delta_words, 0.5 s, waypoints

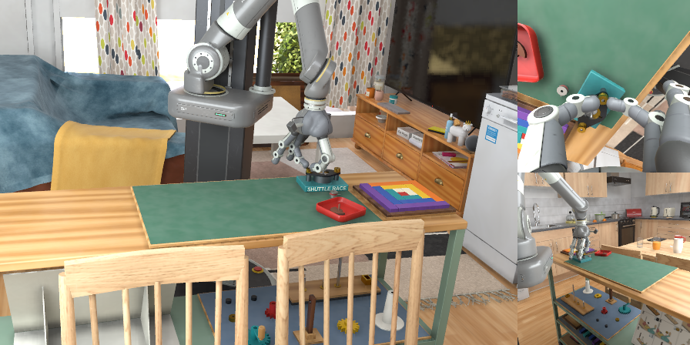R 178 587 1643, 1 100 0, -68 0 74, 10, tips 0 -19 158, 30 106 170, 0 15 160, -30 105 171. Base. Camera 1494, 2 35 94, 100 -6 0

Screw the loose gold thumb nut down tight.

R left 1 down 1 ccw 41 open 5t500498500i500500500m500502500r500500500 B500500500
